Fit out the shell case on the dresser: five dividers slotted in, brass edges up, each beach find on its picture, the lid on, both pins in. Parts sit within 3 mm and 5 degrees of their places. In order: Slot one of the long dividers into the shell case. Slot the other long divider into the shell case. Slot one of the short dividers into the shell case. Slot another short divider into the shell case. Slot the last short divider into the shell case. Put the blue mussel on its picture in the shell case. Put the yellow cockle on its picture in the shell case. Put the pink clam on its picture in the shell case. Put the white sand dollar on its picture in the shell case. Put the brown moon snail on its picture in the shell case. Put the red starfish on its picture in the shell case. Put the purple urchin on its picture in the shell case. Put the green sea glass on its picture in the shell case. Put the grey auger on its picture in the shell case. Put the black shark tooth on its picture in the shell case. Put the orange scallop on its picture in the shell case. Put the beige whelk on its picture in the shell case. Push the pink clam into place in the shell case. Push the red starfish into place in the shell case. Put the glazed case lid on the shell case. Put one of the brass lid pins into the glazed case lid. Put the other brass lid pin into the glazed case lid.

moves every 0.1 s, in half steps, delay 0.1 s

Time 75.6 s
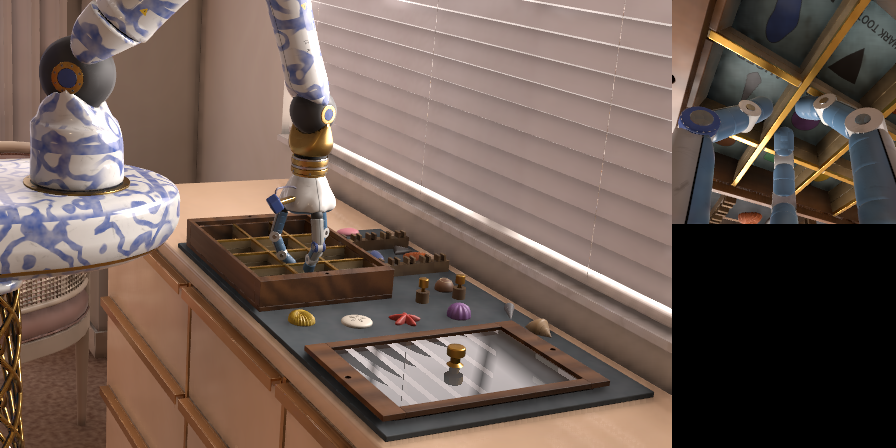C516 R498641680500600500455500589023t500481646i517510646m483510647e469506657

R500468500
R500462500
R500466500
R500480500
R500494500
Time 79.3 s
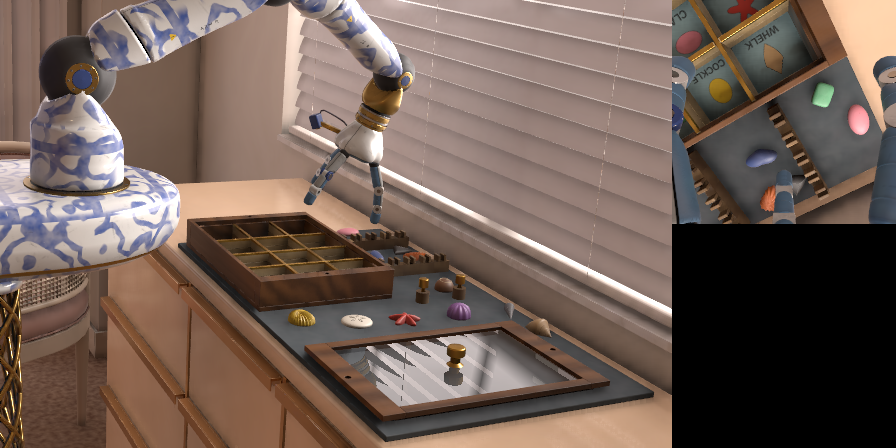C516 R509627734464593502552518583142t500418647i571541647m429541646e479528686

R500514496
R501532494
R500546496501500503500
R498552499
R498546499
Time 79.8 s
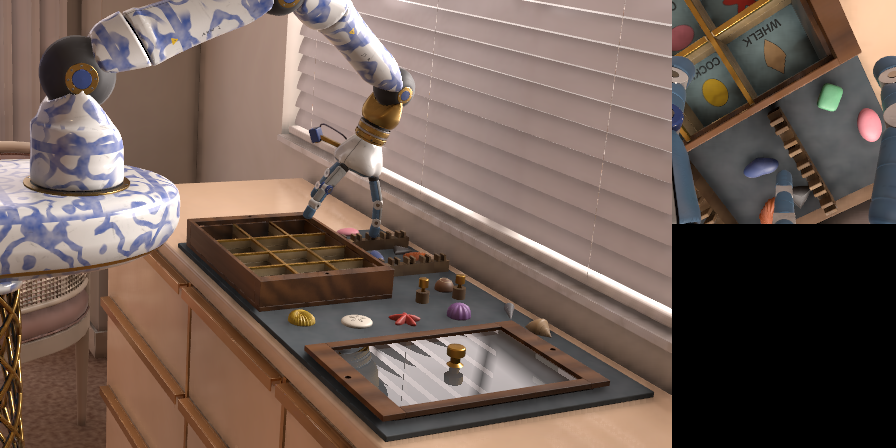C516 R509635734463593502552519584142t500418647i571541647m429541646e481531686

R501530498
R504514495
R507504490
R506500487
R505500489
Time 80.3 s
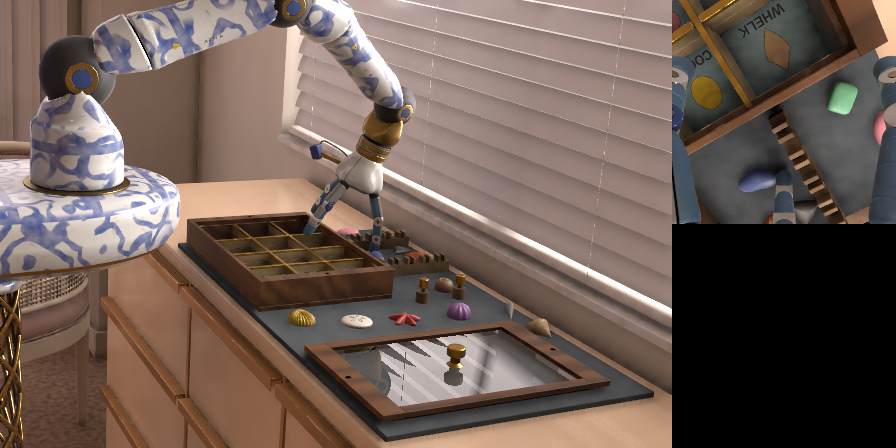C516 R510641732463593503552518584142t500418647i571541647m429541646e483536687

R503500493
R501498498
R500488500
R499474502
R500458500
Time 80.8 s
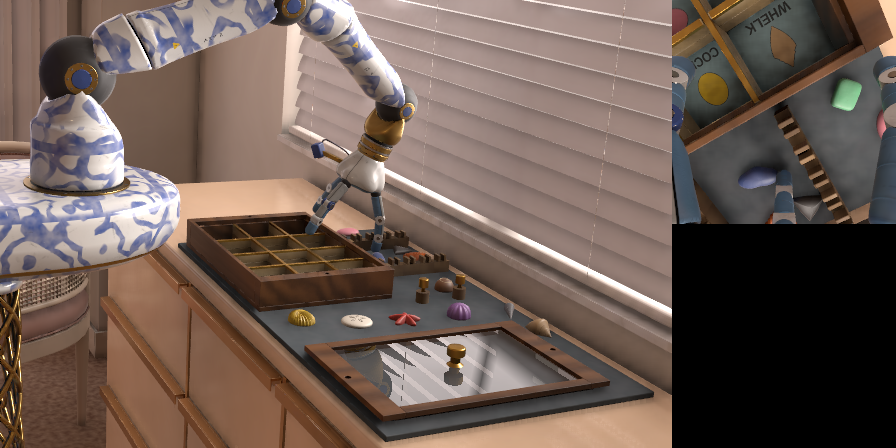C516 R510639731463593503552518584142t500418647i571541647m429541646e483535686

R502446501
R501448498
R501460498
R500478500
hold
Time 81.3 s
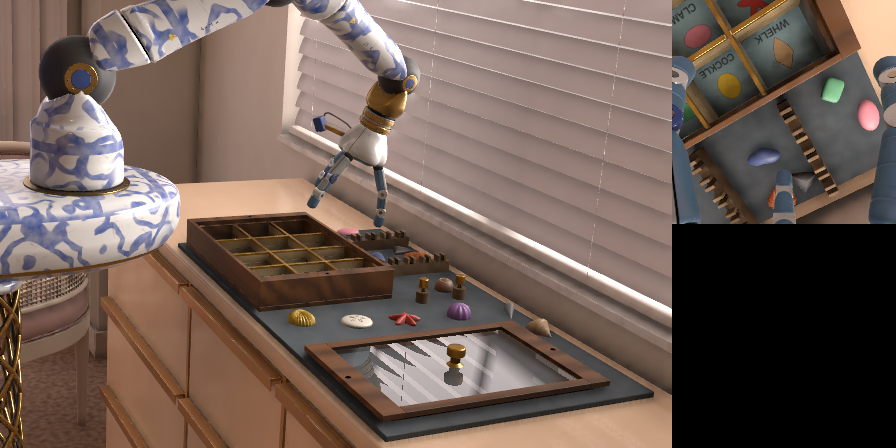C516 R510627731463593503552518584142t500418647i571541647m429541646e480528684

hold
hold
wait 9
R504500497501496498500t500505499i495497499m505497500
R506500496502492496500t500511499i490494499m510494500
R506502496504488495500t500511500i491494499m510494500
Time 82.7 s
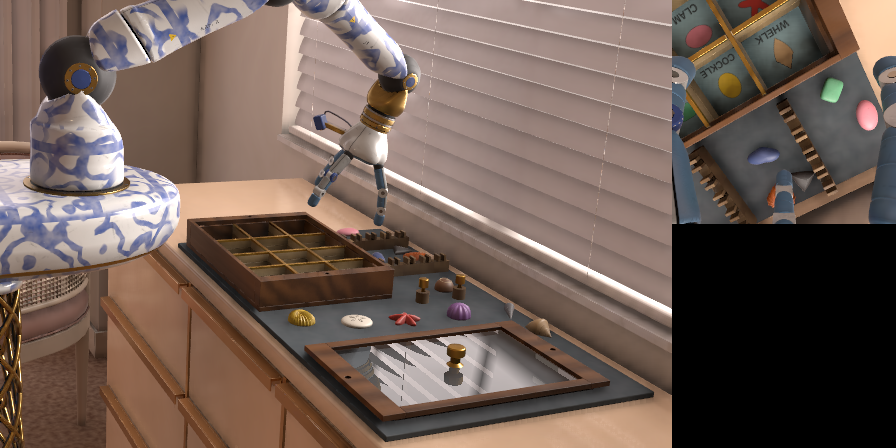C516 R511627731463593502551518584142t500419647i570541647m430541647e480528684

R508502497504486495500t500510500i491495500m510494500
R508502497504484495500t500507500i490494500m510494500
R509504495507482494500t500506500i489494500m510494500
R511504494508482493500t500505500i490494500m510494500
R511504494506480492500t500506500i490494500m510494500
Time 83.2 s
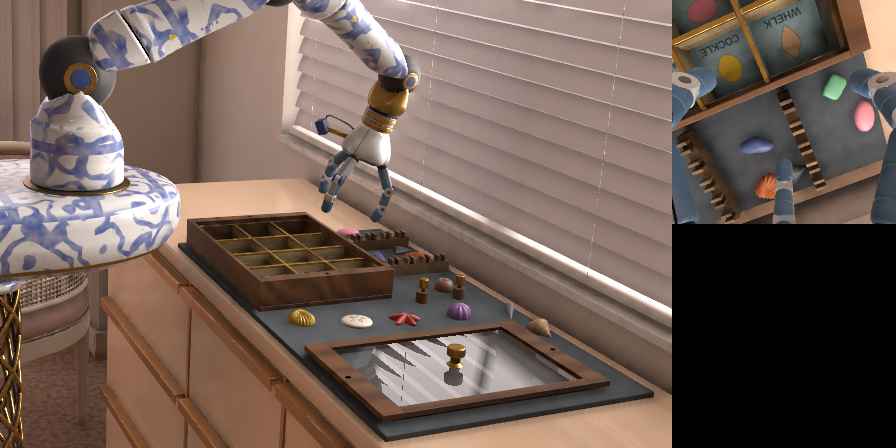C516 R513628730467595502539512591111t500434647i554531647m446531647e480528683

R511504494506476492500t500507500i490494500m510494500
R514504493506476492500t500508500i490494500m510494500
R515504492506476492500t500509500i490494496m510494496
R514504493506474492500t500509500i490494492m510494492
R513504495506474492500t500509500i489494488m511494488
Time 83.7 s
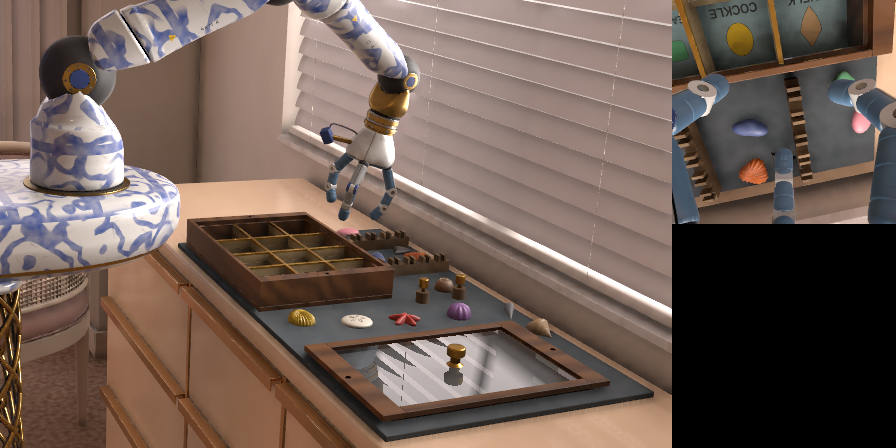C516 R517629728474597502519503598081t500445647i540523646m460523646e481527681

R513506495505476494500t500509499i489494489m510494489
R514506493506476492500t500511493i491495493m509495493
R514504493504474491500t500512490i497498497m503498497
R514504493503474493500t500512487i497498499m503499499
R514504493503476493500t500512492m502499500
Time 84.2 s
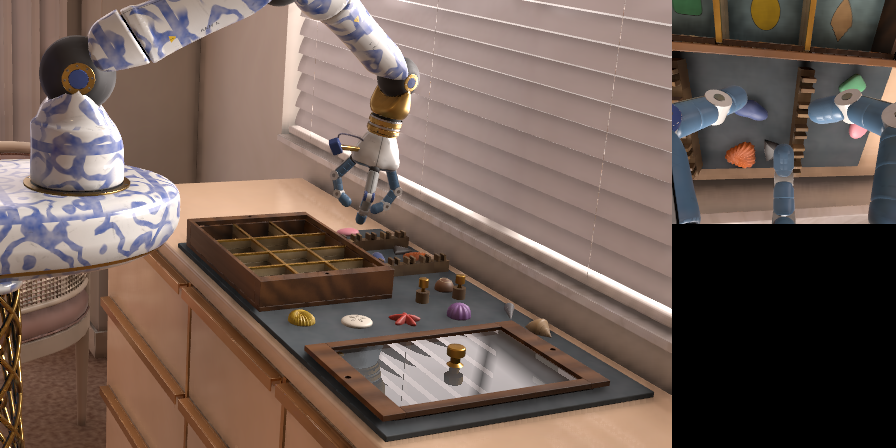C516 R521631726481598501495498600048t500461641i525514633m475514633e481527679

R514506493504476491500t500507498i496498499m504498499
R514504493504474491500t500504502i489494494m512493494
R514504493502474492500t500495502i499500500m501500500
R512506493502474492500t500499498i502501501m498501501
R511506494502474492500t500504496i504502502m496502502
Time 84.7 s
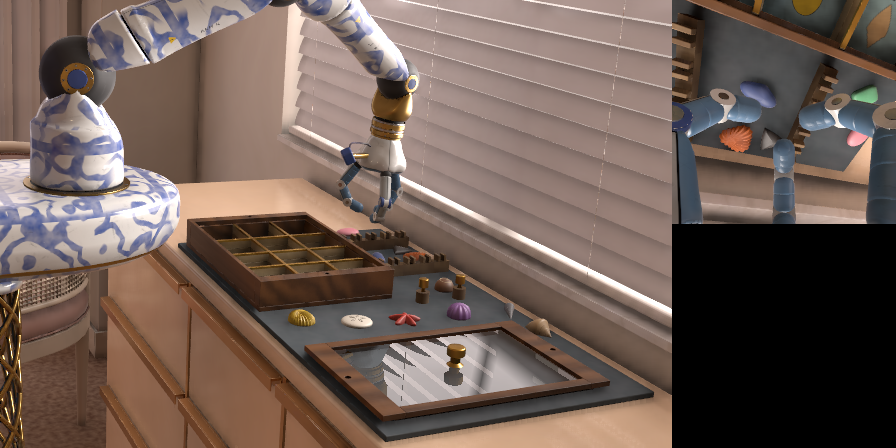C516 R525632725488599501471496595030t500471636i518510630m483510630e482527678

R514504493502476492500t500504497i503502501m497502501
R513504495501478494500
R511504494501480494500
R509504495501482494500
R509502495501484494500
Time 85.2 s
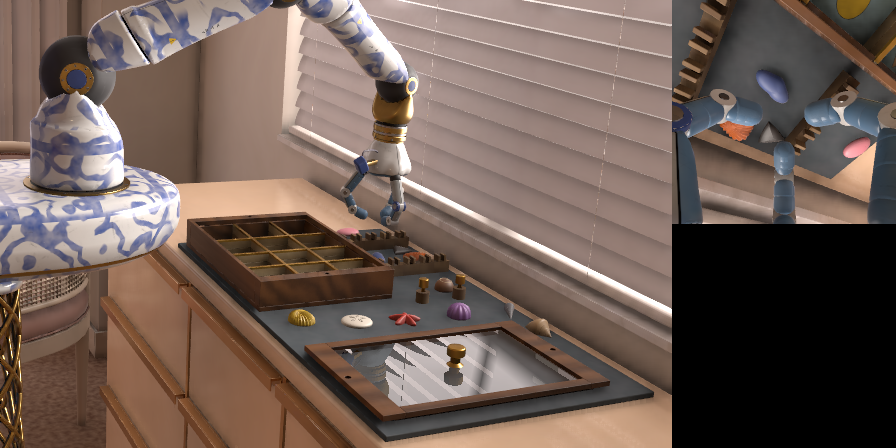C516 R529634723495600500450497586037t500473632i523513632m478513632e482528676

R508502497500486496500
R506502496501488498500
R504502497501490498500
R504502497499492497500
hold
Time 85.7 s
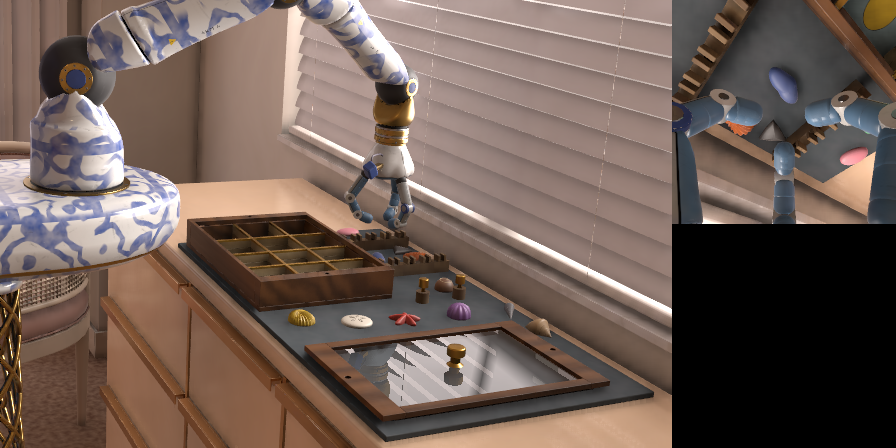C516 R531635722498600500439498579037t500473632i523513632m477513632e483528675

R502500501501498498500
hold
hold
R498514499
R498532499
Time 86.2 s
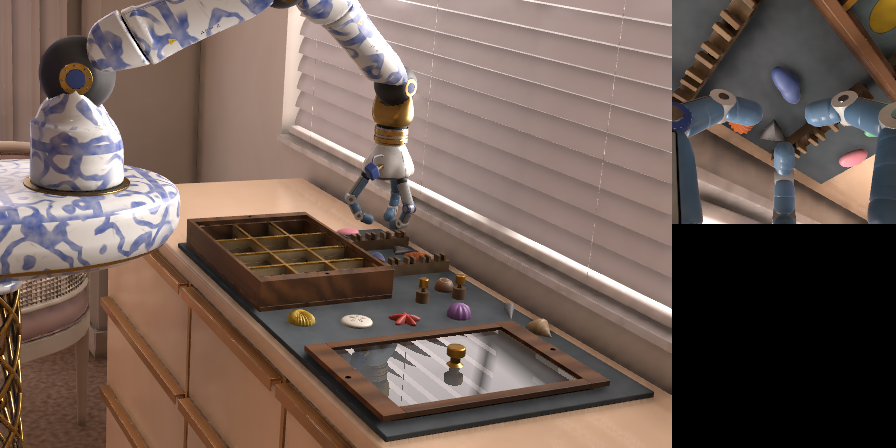C516 R531635722499600500437499578037t500473632i523513632m477513632e483528675

R498550499
R499558502
R500554500
R498544499
R498532499
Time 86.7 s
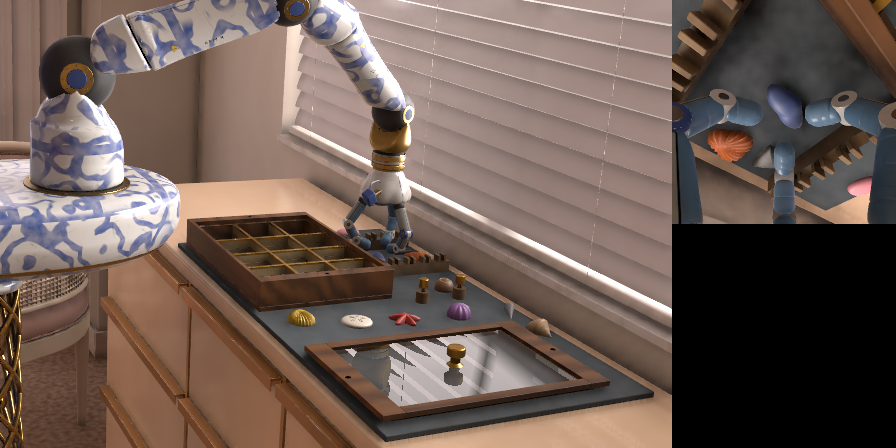C516 R531648722499600500437499578037t500473632i523513632m477513632e486535677

R500524500
R500512500
Rt500500501m499500501
Ri501500501
hold
hold
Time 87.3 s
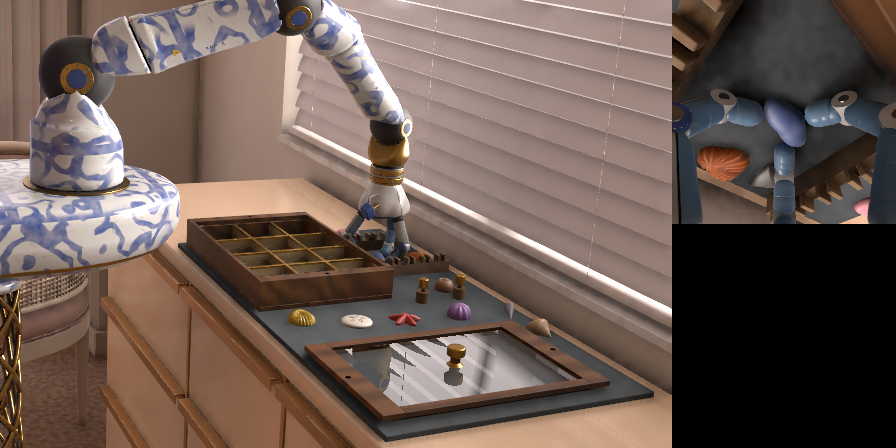C516 R531652722500600500437499578037t500473632i523513632m478513632e487538678

R500502500i501500502m498500502
R500498500t500502501i499499501m501499501
Rt500505501i497498501m503498501
Rt500505500i496497500m504497500
Rt500504500i496497500m504497500
Rt500503500i495497500m505497500
Rt500499499i499499499m501500499
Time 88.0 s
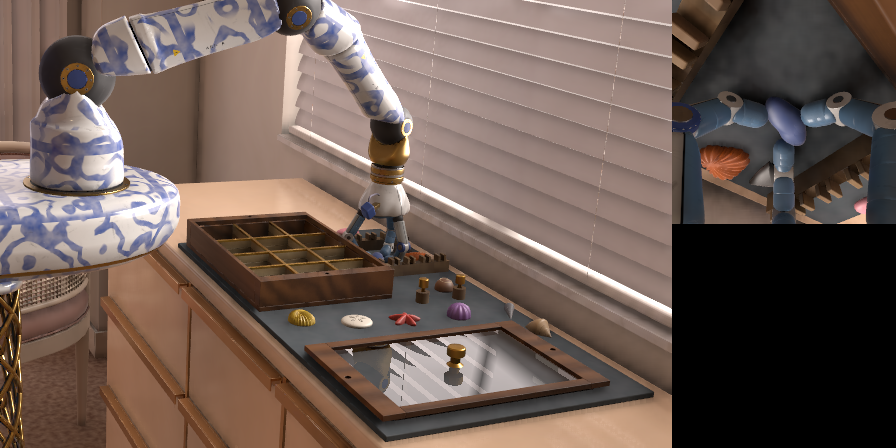C516 R531652722499600500437499578029t500478633i520511633m480511633e487538678

Rt500501498i496498497m504499497
Rt500503497i493496496m506497496
Rt500504497i492496496m507497496
hold
R500496500
R500484500t500504498i493497497
